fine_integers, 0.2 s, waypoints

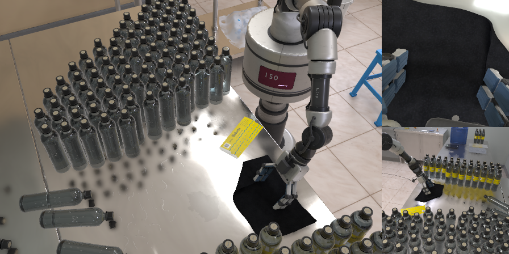R 660 89 927, 36 -36 -86, -70 -71 0, 105. Camera 1381 93 2032, -62 -24 -75, -34 94 -1
66034,8922,92668,26351,-10821,7197,10511

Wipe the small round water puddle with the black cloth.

65678,8308,93768,27102,-9828,6598,8914
